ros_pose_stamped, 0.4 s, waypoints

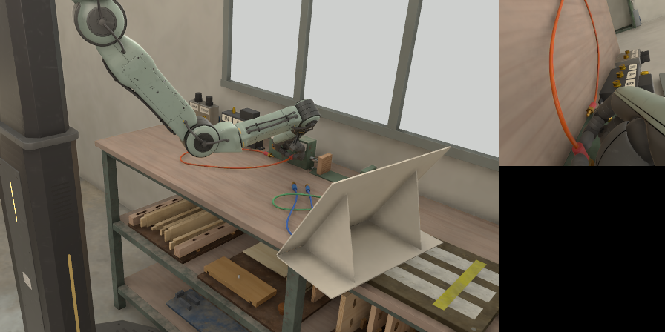R 719 -127 47, 55 -4 -84, -4 100 -7, 2, tips 24 41 129, 25 69 130, 8 54 76, -14 52 67. Base. Camera -524 -1090 694, 66 63 -40, 70 -71 5
pose: {position: {x: 0.7188, y: -0.1272, z: 0.0473}, orientation: {x: -0.031, y: 0.957, z: -0.028, w: 0.286}}
gripper: {position: 0.0017}
thumb: {thumb_x: 0.0242, thumb_y: 0.0411, thumb_z: 0.1287}
index: {index_x: 0.0251, index_y: 0.0694, index_z: 0.1304}
middle: {middle_x: 0.0079, middle_y: 0.0543, middle_z: 0.0755}
ring: {ring_x: -0.0136, ring_y: 0.0516, ring_z: 0.0673}
base: {forward: 0.0000, left: 0.0000, turn_left: 0.000}

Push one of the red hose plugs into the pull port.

pose: {position: {x: 0.7313, y: -0.1286, z: 0.0470}, orientation: {x: -0.031, y: 0.957, z: -0.029, w: 0.287}}
gripper: {position: 0.0000}
thumb: {thumb_x: 0.0250, thumb_y: 0.0627, thumb_z: 0.1158}
index: {index_x: 0.0283, index_y: 0.0507, index_z: 0.1188}
middle: {middle_x: 0.0079, middle_y: 0.0543, middle_z: 0.0756}
ring: {ring_x: -0.0136, ring_y: 0.0516, ring_z: 0.0674}
base: {forward: 0.0001, left: 0.0000, turn_left: 0.000}
